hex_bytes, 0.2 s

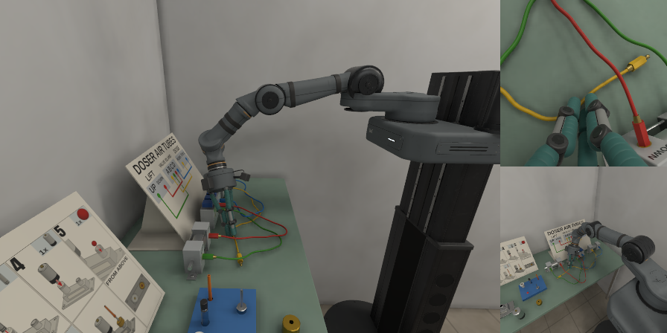R -55 458 661, 24 86 -44, 40 -50 -77, 9. Base. Camera 477, 0 34 94, 100 -1 0

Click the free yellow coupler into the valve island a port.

8007F97F37F8807802D96800800800
